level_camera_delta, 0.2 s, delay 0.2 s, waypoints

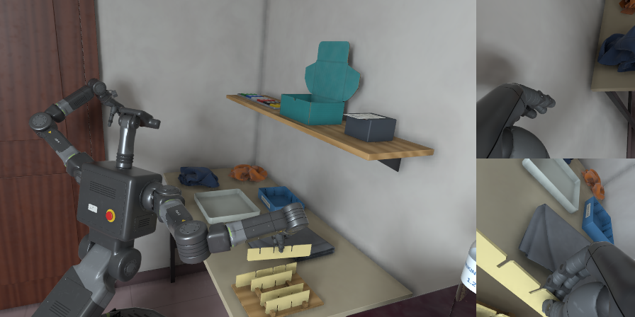R 181 648 1020, 15 98 13, -24 -9 97, 0, tips 15 41 125, 24 55 126, 7 54 126, -10 43 56, -22 42 51. L -613 402 1759, 0 100 0, -51 0 -86, 96, tips 15 12 123, 21 -106 124, 4 -106 125, -13 -107 122, -28 -104 102. Base. Camera 1566, 2 31 95, 100 -5 0

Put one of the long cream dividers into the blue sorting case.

R517499617500533499500t501509497i499496499m500495498r500499500l501499501 L500500499500500500500 B500500500
